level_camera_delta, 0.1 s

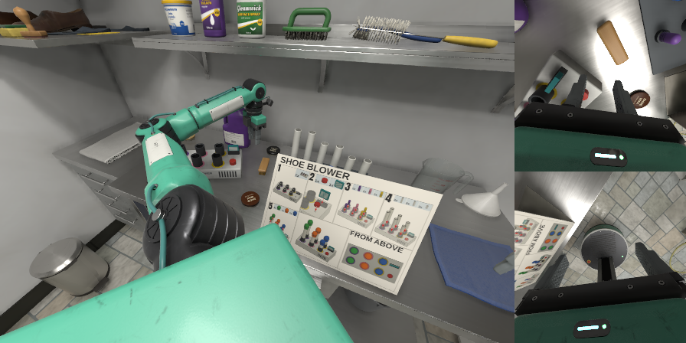R 421 303 67, 0 100 0, 42 0 -91, 110. L -14 415 711, -1 100 0, 56 1 -83, 44. Base. Head 65 40. Camera 591, 0 65 76, 100 0 0

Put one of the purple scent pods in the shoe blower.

R500500500500500500500 L534514483500482499500 B500500500
